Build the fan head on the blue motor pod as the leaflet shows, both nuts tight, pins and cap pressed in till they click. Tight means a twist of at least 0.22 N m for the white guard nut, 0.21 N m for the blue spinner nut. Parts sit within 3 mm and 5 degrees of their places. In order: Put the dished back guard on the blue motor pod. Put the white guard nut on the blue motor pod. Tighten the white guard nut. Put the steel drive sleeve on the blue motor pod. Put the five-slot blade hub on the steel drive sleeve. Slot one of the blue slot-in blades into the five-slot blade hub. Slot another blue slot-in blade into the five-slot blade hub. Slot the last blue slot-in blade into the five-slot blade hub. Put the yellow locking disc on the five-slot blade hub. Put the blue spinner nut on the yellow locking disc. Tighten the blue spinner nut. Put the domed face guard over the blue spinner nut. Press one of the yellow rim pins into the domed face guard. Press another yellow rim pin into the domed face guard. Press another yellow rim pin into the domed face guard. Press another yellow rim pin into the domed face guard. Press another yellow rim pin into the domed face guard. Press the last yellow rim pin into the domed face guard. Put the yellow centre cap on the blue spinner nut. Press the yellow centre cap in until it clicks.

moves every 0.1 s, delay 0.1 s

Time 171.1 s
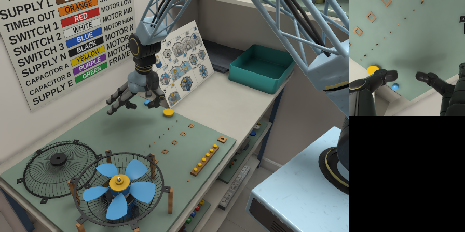C538 R471662472491599508401492490040t500467658i530625657m500531660r470625657e528510404

R503516558503533500500
R502516554503532500500
R501515546503527500500
R501514537502521500500
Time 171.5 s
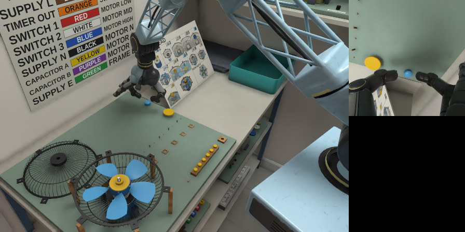C538 R472668493496599514405492532040t500467658i530625657m500531660r470625657e520521408

R501513524502514500500e486524505
R500512513502507500500e490516502
R499507504501502500500e495508500
hold
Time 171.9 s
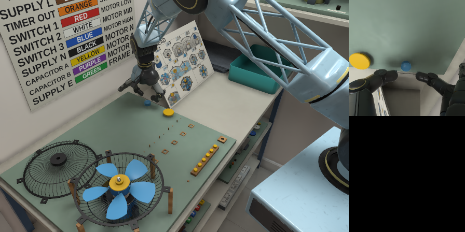C538 R472673502499599515413491548040t500467658i530625657m500531660r470625657e514532411

hold
hold
hold
hold
